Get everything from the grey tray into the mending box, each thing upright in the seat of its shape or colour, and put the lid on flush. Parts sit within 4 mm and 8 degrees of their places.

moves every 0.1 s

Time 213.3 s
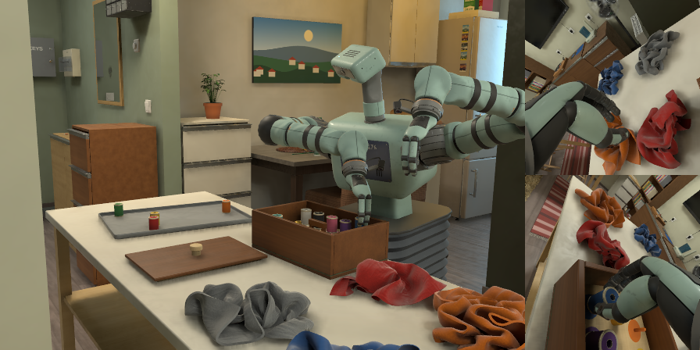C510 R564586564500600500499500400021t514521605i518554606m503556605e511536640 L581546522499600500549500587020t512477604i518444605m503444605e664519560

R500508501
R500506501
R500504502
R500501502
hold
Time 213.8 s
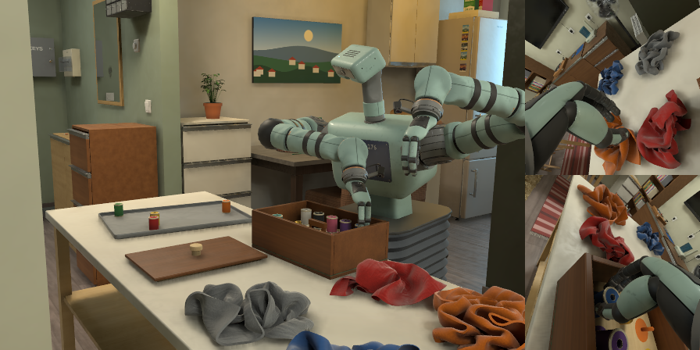C510 R564590564500600500499500400021t514521605i518554606m503556605e511538640 L581546522499600500549500587020t512477604i518444605m503444605e664519560

hold
Rt500507498i500495498m500498499
Rt500499500i500499500m500499500
Ri500501500m500501500
Rt500499500i500502500m500502500
Rt500499500i500503500m500503500
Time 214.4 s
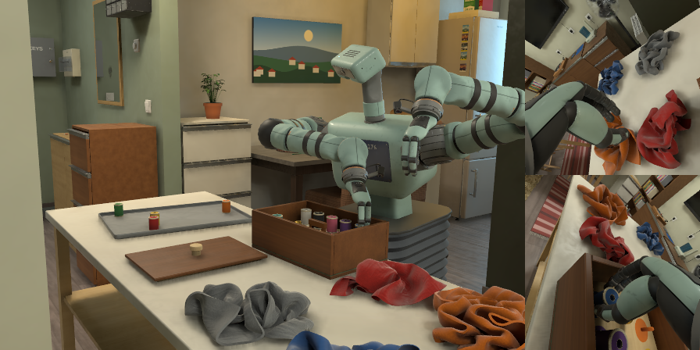C510 R564590564500600500499500400025t514519605i518556606m503557605e511538640 L581546522499600500549500587020t512477604i518444605m503444605e664519560

Rt500498500i500503500m500503500
Rt500494500i500509500m500507500
Rt500496500i500507500
Rt499497500m500504500
hold
Rt499500500
hold
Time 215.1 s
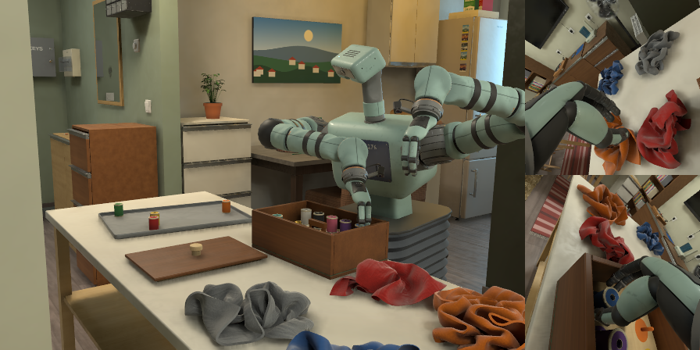C510 R564590564500600500499500400037t513514605i518564606m503564605e511538640 L581546522499600500549500587020t512477604i518444605m503444605e664519560

hold
hold
R500490501
R498480503
R489472508500503500500
R478468515500505500500t500498500i500502500m500502500
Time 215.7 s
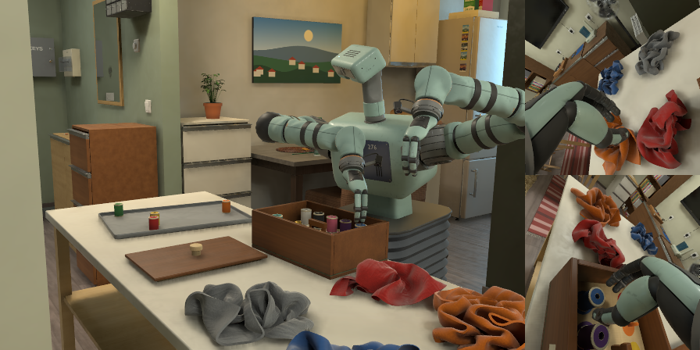C510 R561581566500600499496499400037t513514605i518564606m503564605e509534641 L581546522499600500549500587020t512477604i518444605m503444605e664519560

R466473521500507500500
R457481526500509500500
R453487528500510500500
R453491528501510500500
R453493529501510500500
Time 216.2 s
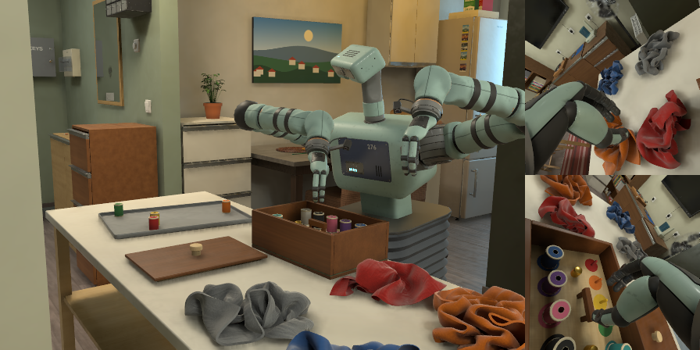C510 R537573580501600499479499402041t512513605i518566606m503566605e493526657 L581546522499600500549500587020t512477604i518444605m503444605e664519560

R453495529501510500500
R452497529501510501500
R452497528501510501500
R452498528501510500500
R452499529501510500500
